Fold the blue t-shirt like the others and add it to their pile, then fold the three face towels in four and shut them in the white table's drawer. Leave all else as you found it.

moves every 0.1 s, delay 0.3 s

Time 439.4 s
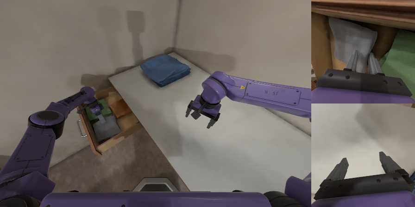C551 R549617320500600500417500556094e620553276 L408678354526590465447544573032e405591299 E500552

L496472506
L495464503
L493459499
L488456495e468468486
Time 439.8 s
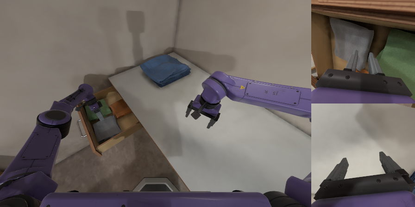C551 R549617320500600500417500556094e620553276 L406674356526590464447544573032e409591301 E500552

L486457492e470471485
L488469493e479481488
Le490490493
hold
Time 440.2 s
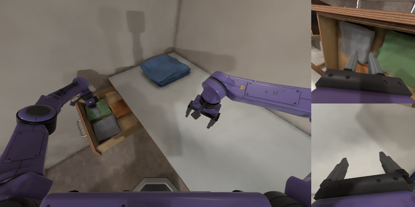C551 R549617320500600500417500556094e620553276 L404661357525590465447544573032e401581299 E500552

hold
L500500500
hold
L497498498502500500500
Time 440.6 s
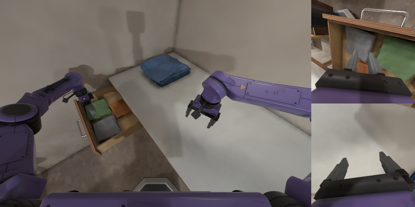C551 R549617320500600500417500556094e620553276 L401653355526590465447544573032e395576296 E500552

L492496495504500501500
L484493490508499502500
L475490484511498503500
L470490479514498504500
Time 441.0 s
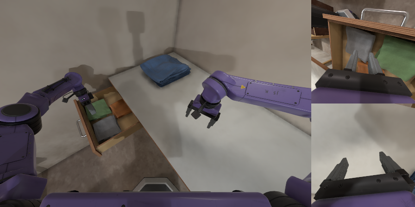C551 R549617320500600500417500556094e620553276 L401653355526590465447544573032e395576295 E500552

L467492477515498504500
L467496476515499503500
L466500475514499502500
L465503474513499501500
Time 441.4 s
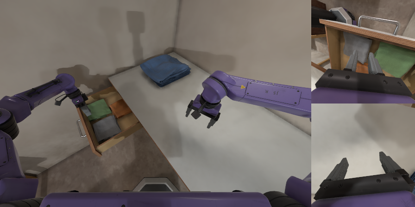C551 R549617320500600500417500556094e620553276 L394650351523594475445534576032e384571285 E500552

L464505474513499501500
L465508475512499501500
L468512476512499501500
L471519478511499500500
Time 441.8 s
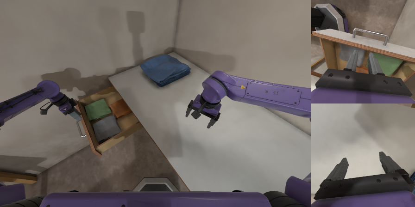C551 R549617320500600500417500556094e620553276 L382650343520598492443519580032e372569268 E500552

L474527481511499500500
L480534485509500499500
L488538491506500500500
L495540496
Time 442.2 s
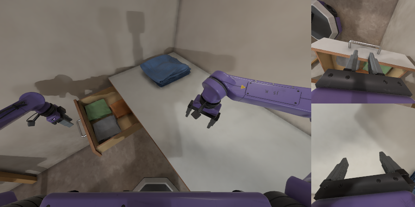C551 R549617320500600500417500556094e620553276 L372653335519598506442507581032e367572252 E500552

L499541500502500500500
L500539501
L501534501
L501524500
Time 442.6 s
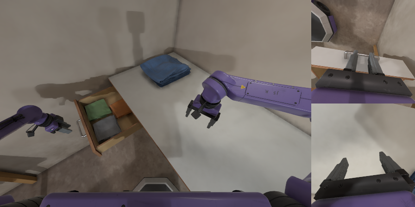C551 R549617320500600500417500556094e620553276 L367665331520597514442501581032e367574249 E500552

L501513500
hold
hold
hold
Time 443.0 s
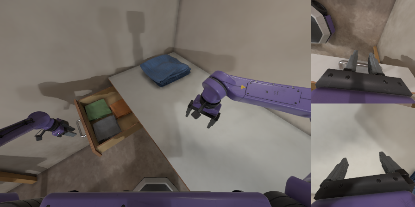C551 R549617320500600500417500556094e620553276 L367677331521597514442500581032e368575256 E500552

L504500503
L508500505
L511500508
L511500508
L510499507e502502504
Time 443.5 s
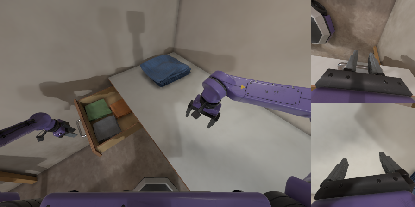C551 R549617320500600500417500556094e620553276 L367678331520597515442500581032e368576256 E500552

L510499507e501504504
L511500507e502501506
L514500510e503500509
L518500513500500500500e504499512
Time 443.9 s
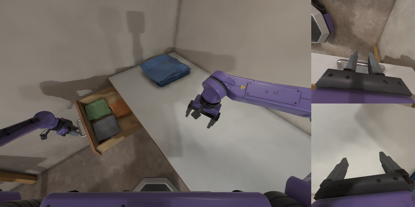C551 R549617320500600500417500556094e620553276 L370678334520597515442500581032e369576258 E500552

L520499515e504502511
L523499517e505502513
L525499518e506502515
L528499520e508499519
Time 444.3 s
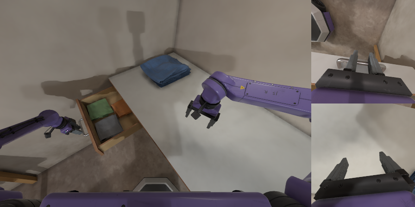C551 R549617320500600500417500556094e620553276 L374679337520597515441500581032e370577261 E500552

L529499521
L530499521
L530499521
L530499521
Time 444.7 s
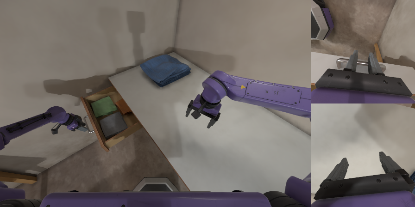C551 R549617320500600500417500556094e620553276 L382678342520597514441500581032e372576266 E500552

L529499521
L529499522
L530499522
L530499522
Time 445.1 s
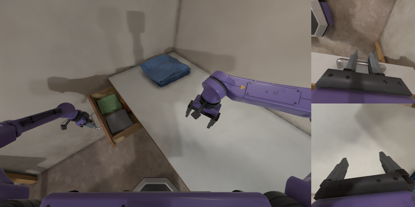C551 R549617320500600500417500556094e620553276 L391679349520597514441500581033e375576273 E500552

L530499522
L529498521
L529498521
L528498520e516504517
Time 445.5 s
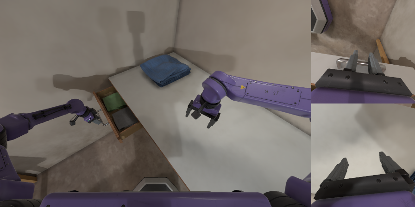C551 R549617320500600500417500556094e620553276 L400679355520597514441500581032e380577280 E500552

L528499520e516506515
L526499519e516505514
L524499517
L521499516
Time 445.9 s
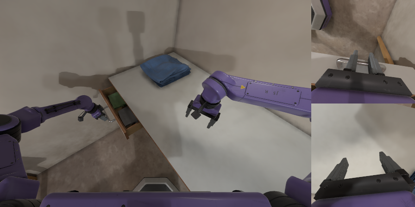C551 R549617320500600500417500556094e620553276 L410679362520597514441500581032e386577287 E500552

L519499514
L517499512
L515499510
L512499509
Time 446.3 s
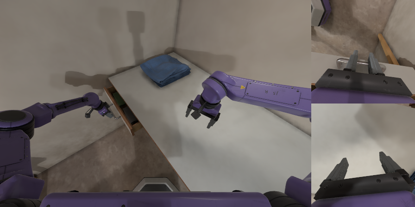C551 R549617320500600500417500556094e620553276 L418679368520597514441500581032e391579292 E500552

L510499507
L509499506
L507499505
L505499504
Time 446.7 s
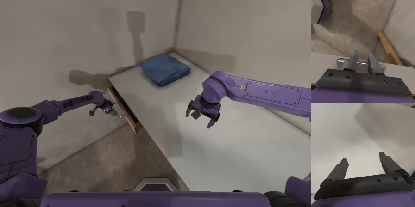C551 R549617320500600500417500556094e620553276 L423679372520597514441500581032e395580295 E500552

L503499502
hold
hold
hold
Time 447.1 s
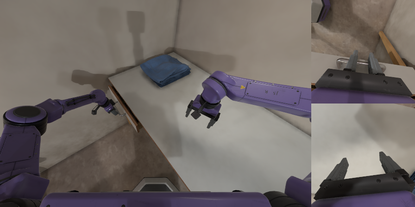C551 R549617320500600500417500556094e620553276 L425679373520597514441500581032e397580296 E500552

L502499501
L503499502
L505499504
L505499504
L506499504
L506499504
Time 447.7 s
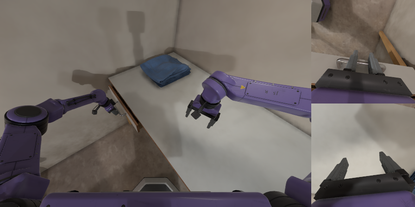C551 R549617320500600500417500556094e620553276 L425679374520597514441500581032e398580297 E500552

L506499504
L505499504
L505499503
L505499504
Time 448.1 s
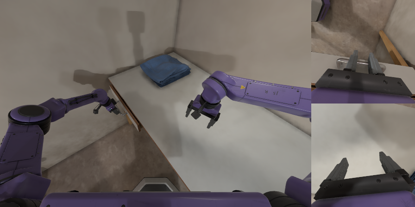C551 R549617320500600500417500556094e620553276 L427679375520597514441500581032e399581298 E500552

L505499504
L505499504
L505499503
L505499503
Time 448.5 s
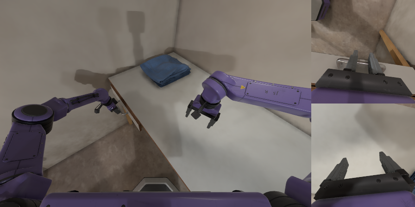C551 R549617320500600500417500556094e620553276 L429679376520597514441500581032e401581299 E500552

L505499503
L505499503
L504499503
L504499503
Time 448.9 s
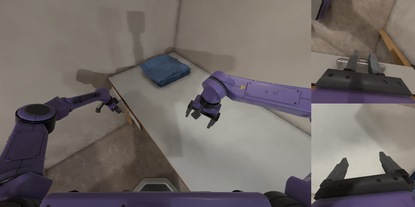C551 R549617320500600500417500556094e620553276 L430679377520597514441500581032e402582299 E500552

L504499503
L505499503
L505499503
L506499504
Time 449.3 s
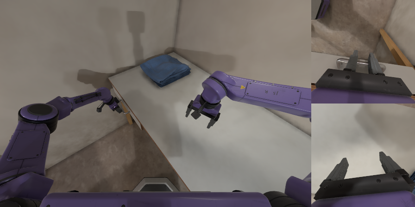C551 R549617320500600500417500556094e620553276 L431679378520597514441500581032e404582300 E500552

L507499504
L501500500500500500500
hold
hold
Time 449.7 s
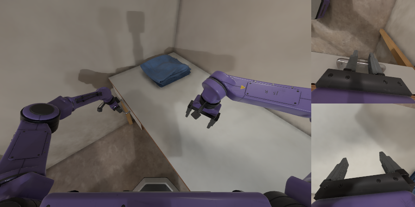C551 R549617320500600500417500556094e621553276 L432679379520597514441500581032e405582301 E500552

hold
hold
hold
L494497494501501499507
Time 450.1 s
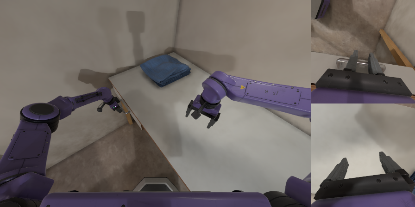C551 R549617320500600500417500556094e620553276 L432679378519597514441500581032e404582301 E500552

L486495487501501499522
R500500500 L475489476
L468485467500500500513
L469477462499498501500
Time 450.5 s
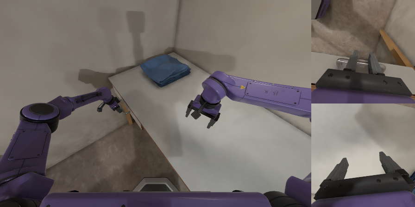C551 R549617320500600500417500556094e620553276 L432679378520597514441500581038e404582300 E500552

L473471459497496502514
L479464459496495503500e465469465
L483460458496495504513e468470463
L487457458496495504500e471474462
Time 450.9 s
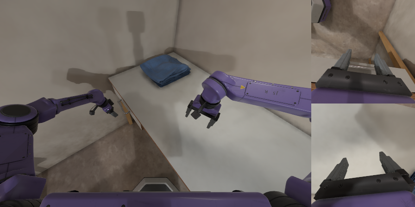C551 R549617320500600500417500556094e620553276 L423674369520597515441499581067e392575293 E500552

L490457458495495505500e475477462
L492457459495494505500
L495458460494493505500
L498458460494493505500
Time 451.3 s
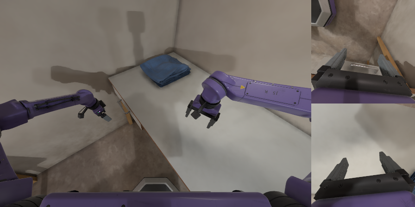C551 R549617320500600500417500556094e620553276 L416661356515598513437499577094e381565281 E500552

L500458459493493505500
L502458459493493506500
L504459460493493506500
L505464465494494505500
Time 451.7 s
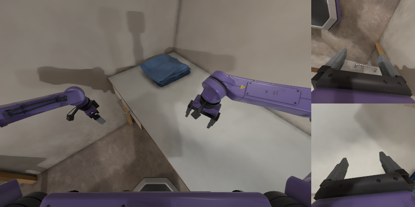C551 R549617320500600500417500556094e620553276 L414647342509599509431500572094e374559269 E500552

L505471472495495504500e493502482
L504483483
L502492492
hold
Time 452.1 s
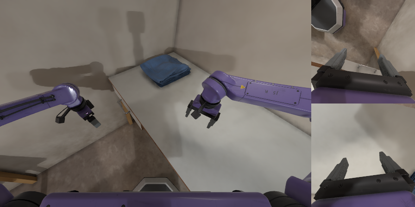C551 R549617320500600500417500556094e620553276 L416634330503600504426500567094e370557259 E500552

hold
hold
hold
hold
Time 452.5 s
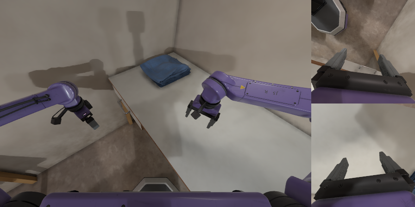C551 R549617320500600500417500556094e620553276 L417630325501600501424500565094e370558257 E500552

hold
hold
hold
hold
